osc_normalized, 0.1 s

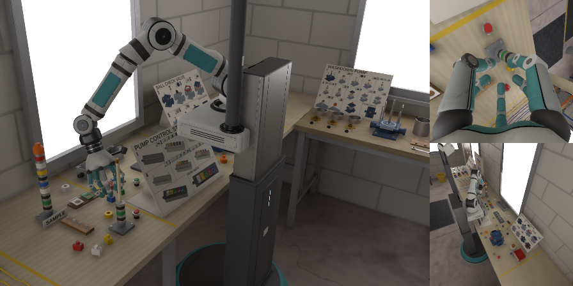R 259 492 923, -44 6 -90, -15 98 14, 46, tips 0 -31 147, 29 -9 147, 18 25 147, -18 25 147, -29 -10 147. Base. Camera -692 1415 1744, 45 -78 -43, -86 -51 4

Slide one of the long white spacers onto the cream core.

[0.095, -0.014, 0.028, -0.035, -0.101, -0.051, 0.45, 0.000, 0.016, 0.001, -0.014, 0.006, 0.002, -0.013, -0.010, 0.003, 0.008, -0.005, 0.004, 0.014, 0.006, 0.002, 0.000, 0.000, 0.000]
